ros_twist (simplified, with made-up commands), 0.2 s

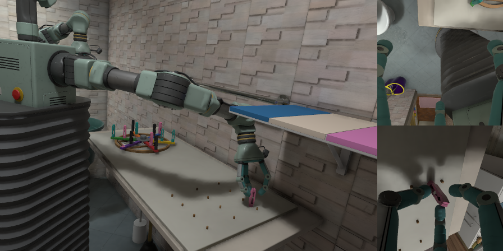R 117 -831 904, -31 -31 -90, -82 -40 42, 32, tips 0 -24 146, 21 12 147, -21 12 146. L 326 53 1166, 0 0 -100, 0 -100 0, 142, tips 0 82 147, 71 -41 147, -71 -41 147. Base. Camera -641 -867 1279, 91 33 -25, 36 -93 10

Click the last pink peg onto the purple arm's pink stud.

right_twist: {linear: {x: 0.002, y: 0.000, z: -0.003}, angular: {x: 0.00, y: 0.00, z: 0.00}}
right_gripper: {position: 0.032}
right_thumb: {thumb_x: 0.000, thumb_y: 0.000, thumb_z: 0.000}
right_index: {index_x: 0.000, index_y: 0.000, index_z: 0.000}
right_middle: {middle_x: 0.000, middle_y: 0.000, middle_z: 0.000}
left_twist: {linear: {x: 0.000, y: 0.000, z: 0.000}, angular: {x: 0.00, y: 0.00, z: 0.00}}
left_gripper: {position: 0.142}
left_thumb: {thumb_x: 0.000, thumb_y: 0.000, thumb_z: 0.000}
left_index: {index_x: 0.000, index_y: 0.000, index_z: 0.000}
left_middle: {middle_x: 0.000, middle_y: 0.000, middle_z: 0.000}
cmd_vel: {linear: {x: 0.000, y: 0.000}, angular: {z: 0.00}}
